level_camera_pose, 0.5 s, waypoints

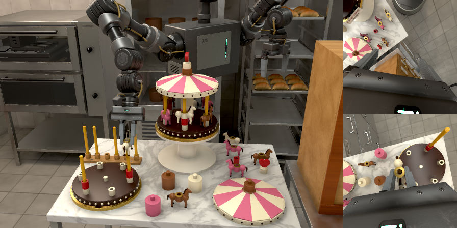R -165 556 1034, -5 88 -47, -99 0 11, 25. L 404 392 1300, 0 100 0, 83 0 56, 110. Base. Camera 755, -1 40 92, 100 2 0
R459639509495588453401500511025 L601598575500600500583500556110 B500500500

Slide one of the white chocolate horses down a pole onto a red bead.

R459658508495588453401500511022
